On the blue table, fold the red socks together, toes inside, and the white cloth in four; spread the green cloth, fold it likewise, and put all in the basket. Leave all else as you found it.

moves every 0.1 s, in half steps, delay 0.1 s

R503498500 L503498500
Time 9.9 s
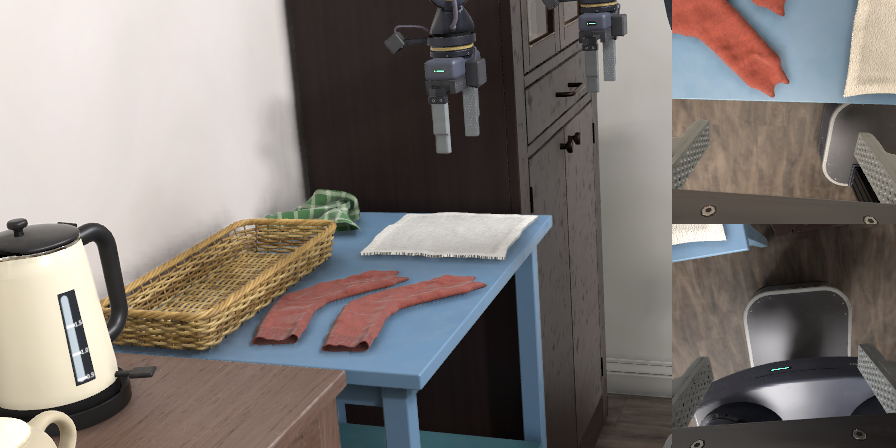C516 R613585744500600500545500589110e681504776 L541588658500600500545500590110e617512658

B500502500
B501509501
R503500500 B503518501
B505527502
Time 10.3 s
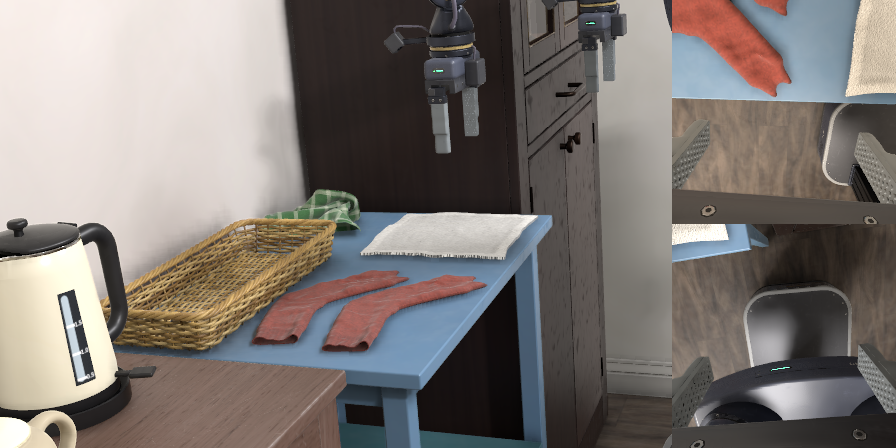C516 R612585742500600500545500590110e680504775 L540587657500600500544500590110e616512656

B506536502
B507544503
B507552503
B508557504
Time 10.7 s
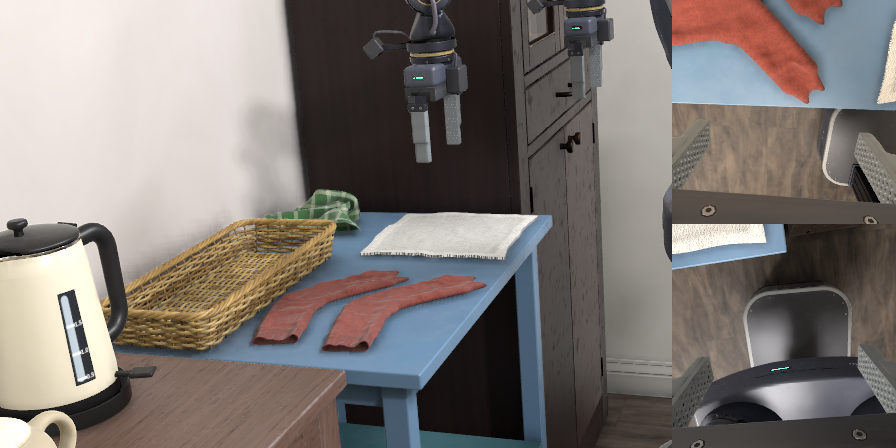C516 R603585729500600500544500590110e671504764 L531588643500600500544500590110e608512645

B509564505
B510567505
B511570505
B511572505
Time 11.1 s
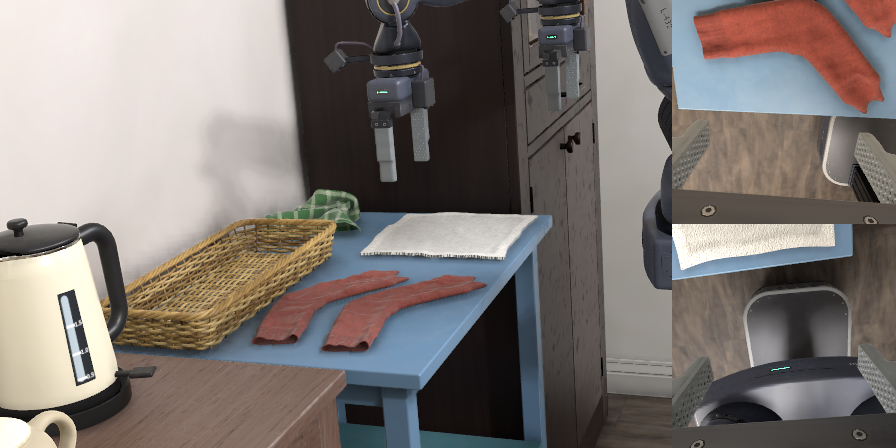C516 R587585706500600500543500590110e656504743 L517588619501600500543500590110e595512623

B511573505
B511574505
B511573505
B511569505
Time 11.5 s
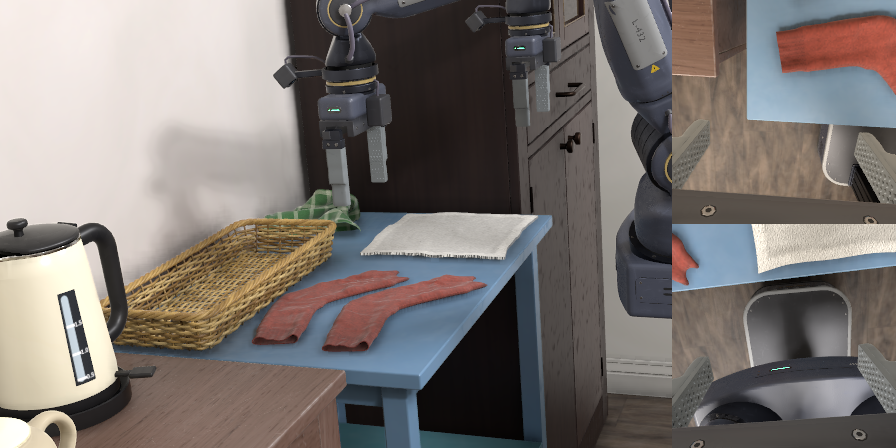C516 R570585679500600500541500591110e639504718 L501588591500600500541500591110e579512597

B510564504
B509559504
B508553504
B507547503
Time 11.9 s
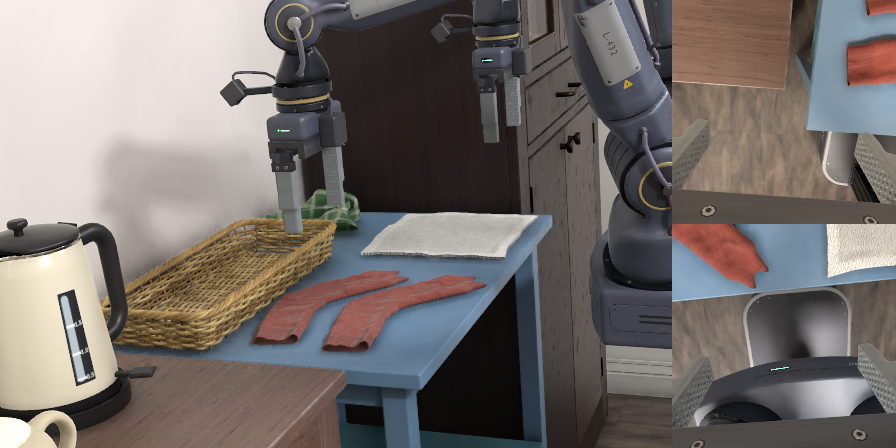C516 R556585656500600500540500591110e623504695 L487588568501600500540500592110e565512573

B506539503
B505532502
B503522502
B502513501
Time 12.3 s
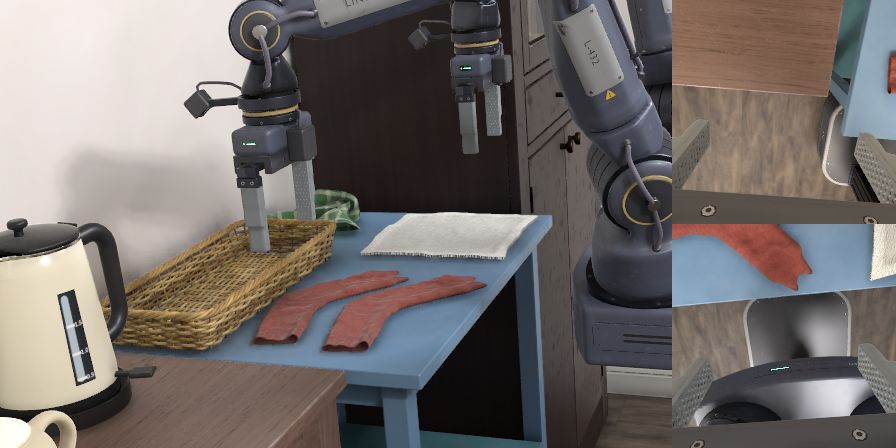C516 R547585642500600500540500592110e612504679 L479588553501600500539499592110e556512556

hold
hold
hold
hold
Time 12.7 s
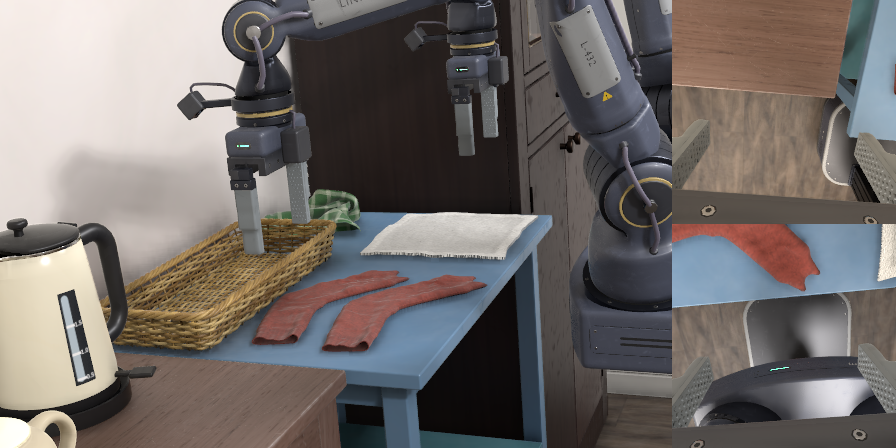C516 R546585641500600500540500592110e612504678 L479587552500600500539500592110e555512555

hold
hold
hold
R495510509500506500494 L501508517500498500493
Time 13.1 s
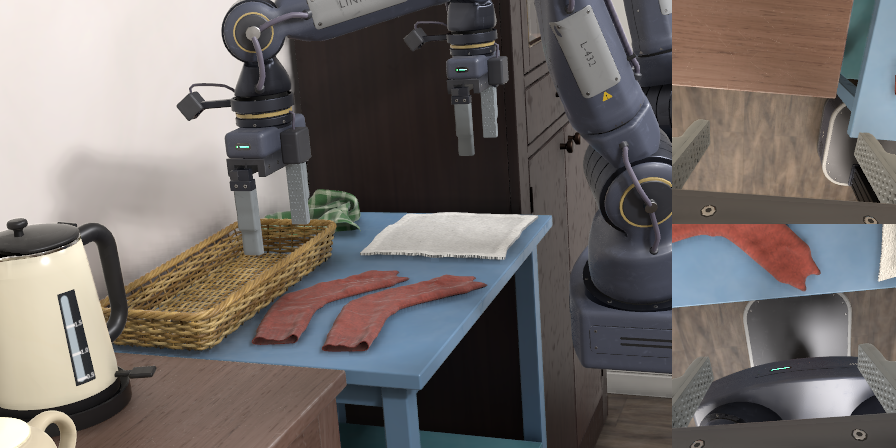C516 R546585641500600500540500592110e611504677 L478588551501600500539500592110e555512555

R482524519498512501480 L496522537500496500480
R468542531498520501500 L490538562500494500500
R460554540498528501466 L488550578503490500475
R454562545498532501500 L488556591503490500500
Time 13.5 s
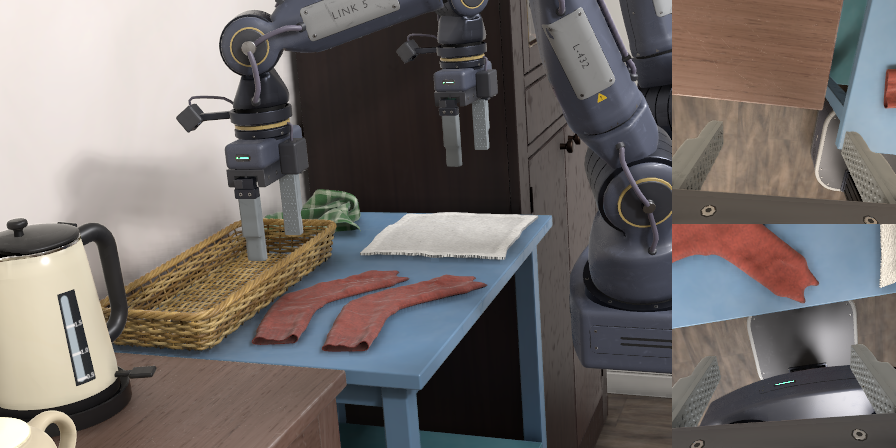C516 R540593646500600499551500586085e606505676 L476595562501600501535499594076e551514557

R452562546500532503478 L490558593503490500485
R452564546500532503500 L490558593500490500500
R452564546500532503485 L488560594502488499485
R451564547497532502500 L488558594503488500500
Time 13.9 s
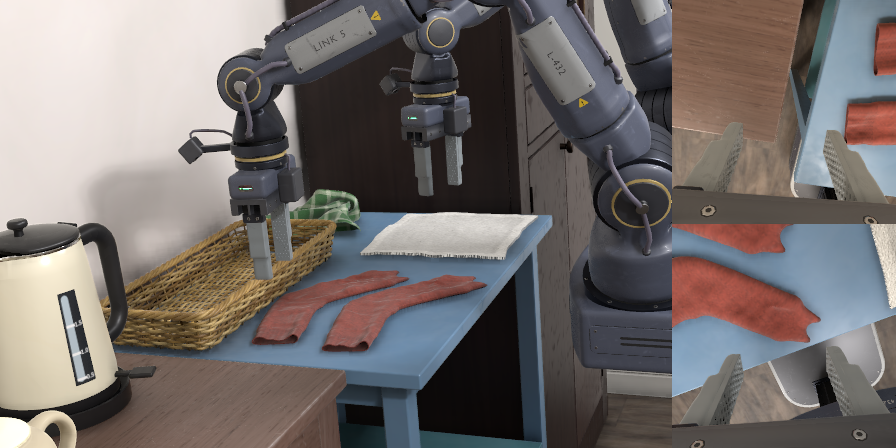C516 R531605654499600499567501574056e599507674 L474606579501600501529498596054e545516561

R451564547497534502487 L488558594503488500487
R452564546500532503500 L488560591503490500500
R454566542500530503497 L487564587503490500496
R459574538500526503500 L488570578501492502500
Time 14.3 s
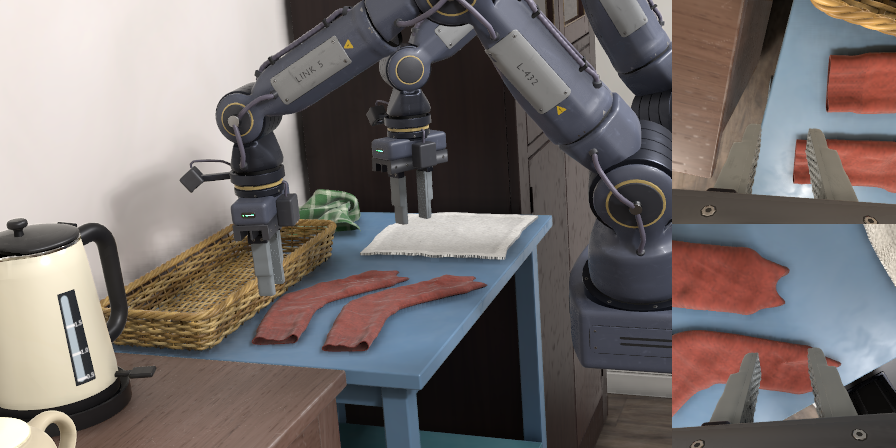C516 R519620664498600499584503554032e583514672 L470621600501600503520496598030e532523572

R467574532498520501500 L490570564501494502500
R477562523498514501500 L495562548501496502500
R486542514500508503500 L497544531501496502500
R495520507500504503500 L500520516
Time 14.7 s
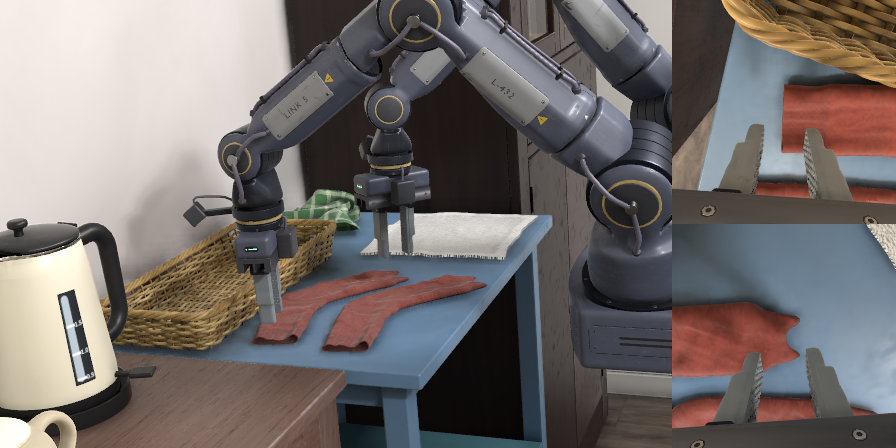C516 R513633669497600498589504545032e574520672 L468633610501600504517496599030e526528578

hold
hold
R503498500
hold
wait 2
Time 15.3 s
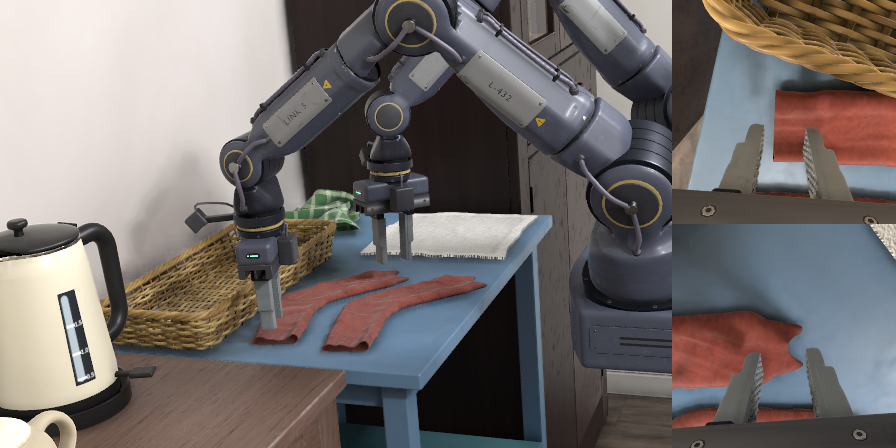C516 R513634670496600498590504544032e573522673 L468634611500600504516496599030e525529580

R503498500 L503496500
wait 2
R503498500 L503498500
hold
R504500502 L503500500
R502506503 L503506500
R502510503500498500500 L502510499
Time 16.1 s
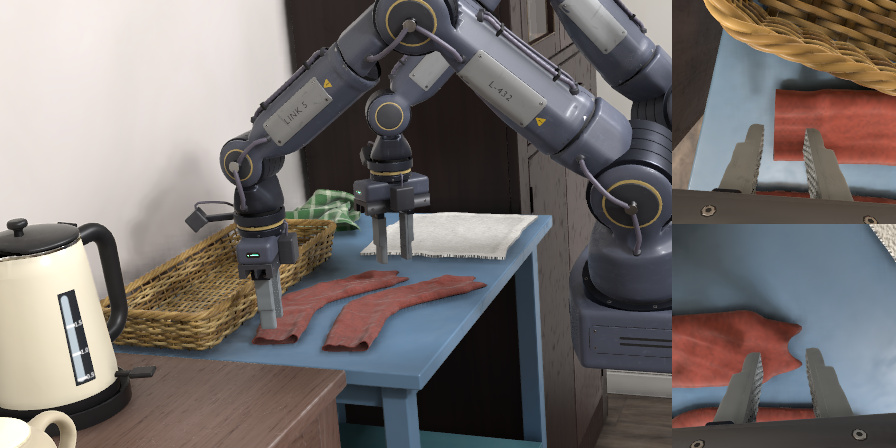C516 R513634670496600498590504544032e572522673 L468634611500600504516496599030e525529580

R501512502 L502512499
R502510503 L502510499502500499500
R502510503502498499500 L502510499
R502510503 L502510499
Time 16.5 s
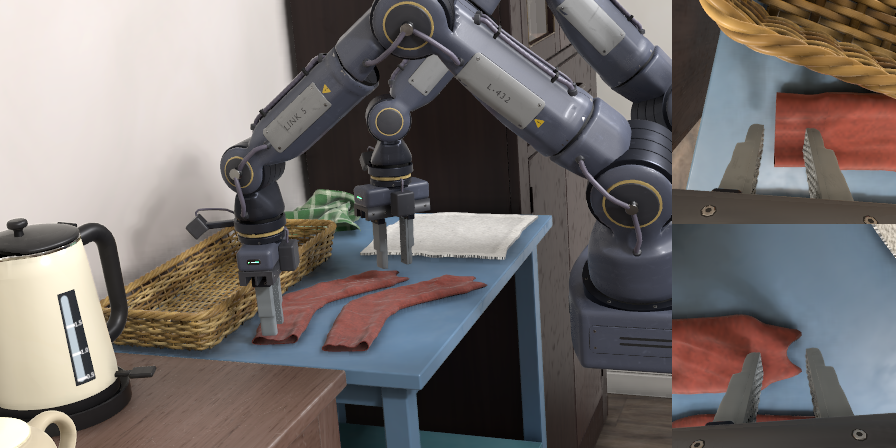C516 R513637670496600498589504545032e571523673 L468637611501600504516496599030e524530580

R501512502500498500500 L502510499
R501510502 L502510499
R501510502 L503508500
R501510502 L503508500
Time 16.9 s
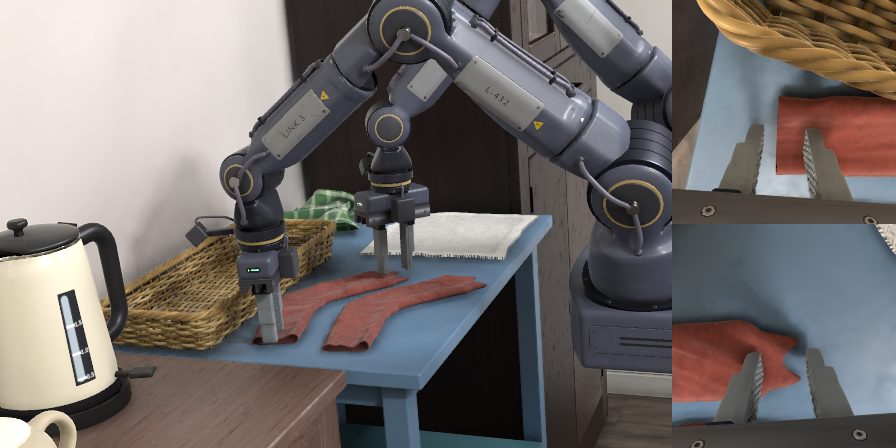C516 R513639671497600498589504546032e570524673 L468639610501600505516495599030e522532580

R503510500 L503508500
R503510500 L503510500
R503510500 L501510502
R501510502 L501510502
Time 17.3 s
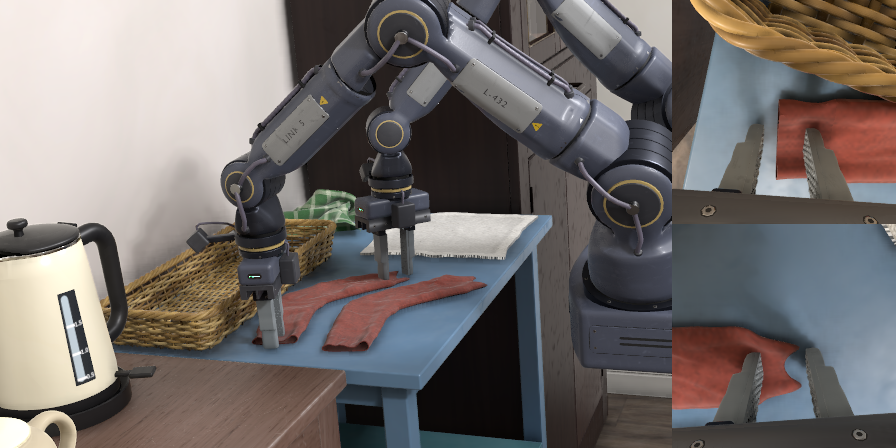C516 R513641671497600498589504546032e569525673 L468641610501600505516495599030e522533580

R501498502 L503498500
hold
R503500500
hold
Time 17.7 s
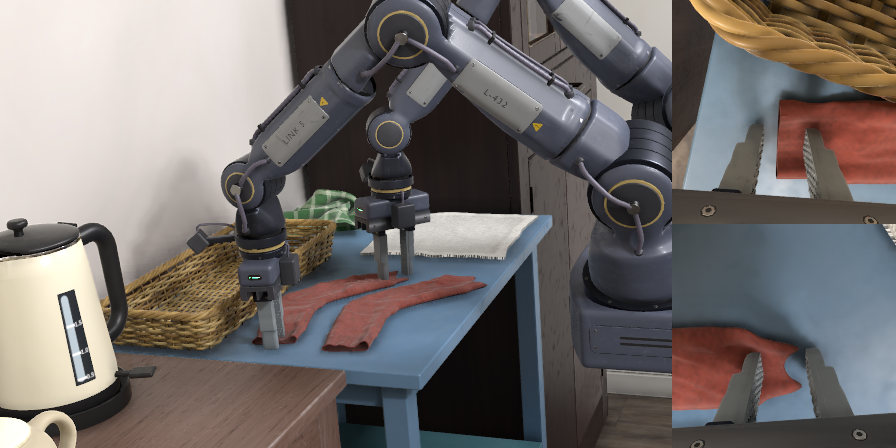C516 R513641671496600498589504546032e569525673 L468641610501600505516495599030e522533580

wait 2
R501502502 L501502502
R501506502500500500490 L500504503500498500491
R497506500 L499504506
R492506496500500500480 L502504509500500500482
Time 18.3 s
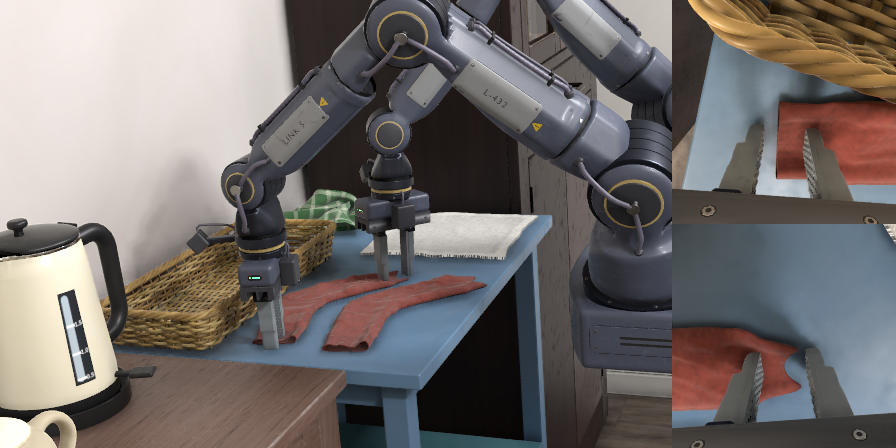C516 R513641671496600498589504546032e568525673 L468641610501600505516495599030e522533580

R489506493 L504504512
R493506495502500499491 L503506510497500500494
R495506497502500499494 L504506512497500500494
R496506498 L502506506
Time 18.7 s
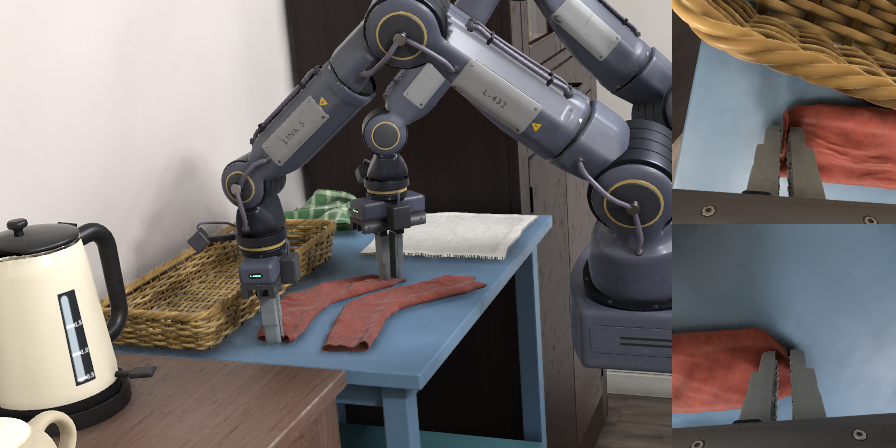C516 R511641670496600498589505546009e568526672 L468641613501600505516495599003e521533581

R499506498499500498495 L504506505500500500500
hold
R500506500500500500500
hold
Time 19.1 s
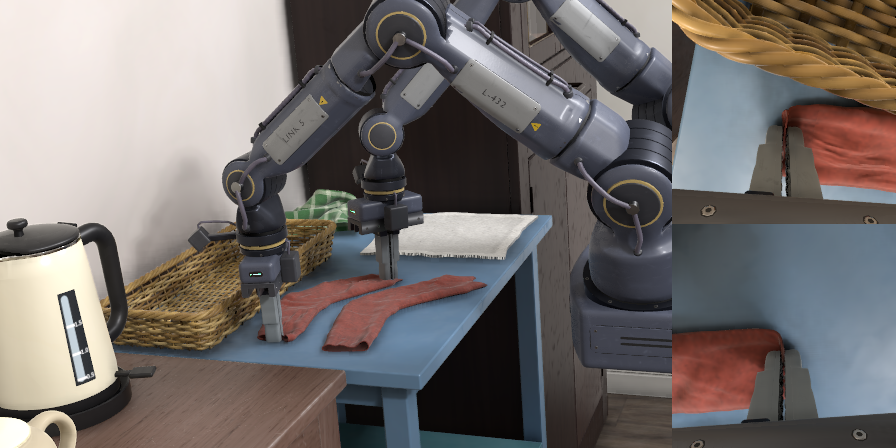C516 R510641669497600498589504546002e567527672 L468641613501600504516496599003e521533582

L504504502
R502502499 L504500502
R503486498502500499500 L507484502
R505466493 L510464503497500500500
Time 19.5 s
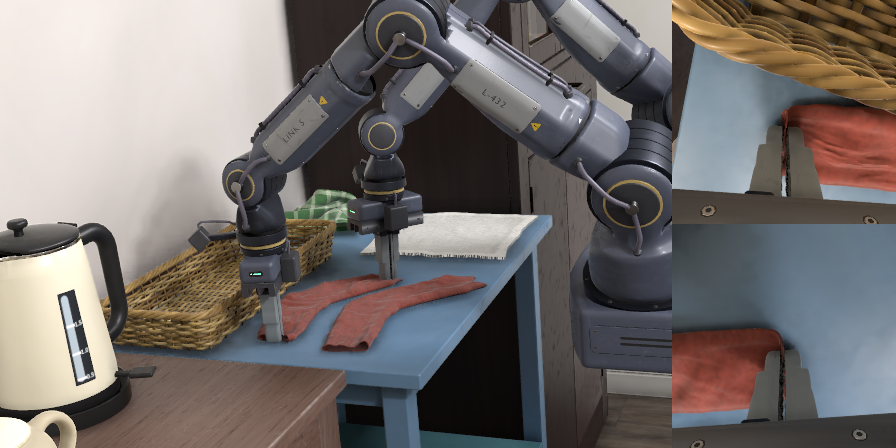C516 R510641669497600498589504546002e567527672 L468641613501600504516496599003e521533582

R510442490502500496500 L515442503496502501500
R516430485502502496500 L521430501494502502500
R534434475502504496500 L538434493494502502500
R558450467500506497500 L555450482496504501500
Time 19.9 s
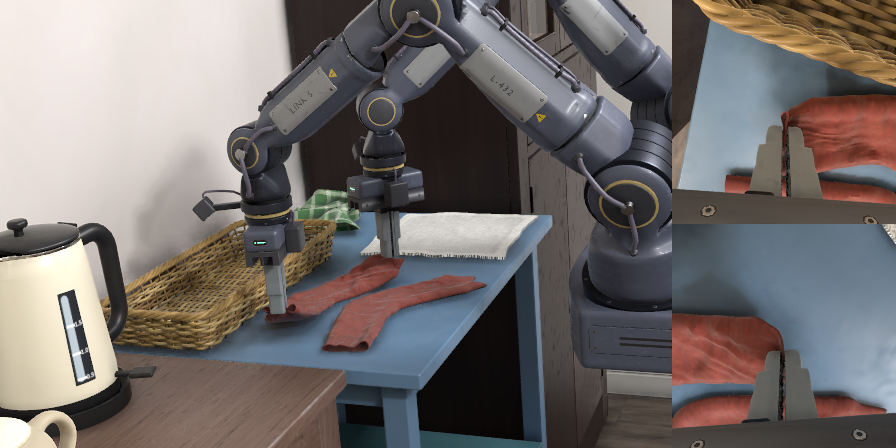C516 R512630667499600500589501545002e572522670 L471630614500600501517499599003e527527582

R580474459502508499500 L569474471497506500500
R589496455502508499500 L575496466500506500500
R584520458500506500500 L569520465500506500500
R566534468499506498500 L556534468
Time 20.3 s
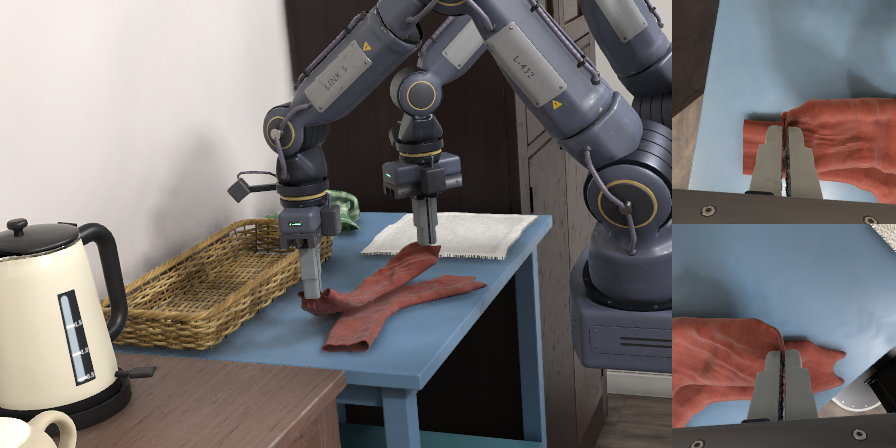C516 R528626658500600501591500540002e584514667 L485626608500600500520500598003e537519577

R548546477 L540544473
R532548485 L525546480
R523546490 L516546485
R517538492 L514538489
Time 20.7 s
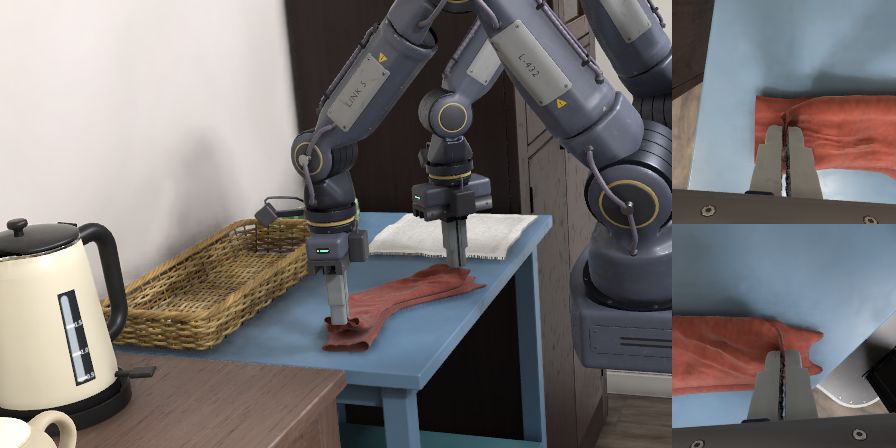C516 R537636654501600500592499538002e583515662 L492636602500600500521500598003e537519575

R511522494 L509520493
L504506499
hold
R501498502
